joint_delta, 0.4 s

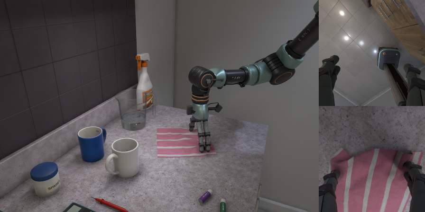R joints 0 34 95 -146 94 101, 417 -417 15, 0 0 -100, 14 99 0, 126, tips 0 -75 146, 12 75 146, -12 74 146. L joints -19 136 122 -58 50 -62, 411 362 303, 0 0 -100, 0 -100 0, 126, tips 0 75 145, 12 -74 147, -12 -74 147. Torso joints 884. Camera 814 288 495, -30 -86 -40, -94 33 0

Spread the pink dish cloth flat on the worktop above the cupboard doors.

R496511515512509513499t500503501i500496502m500497502 L501500500500501500500
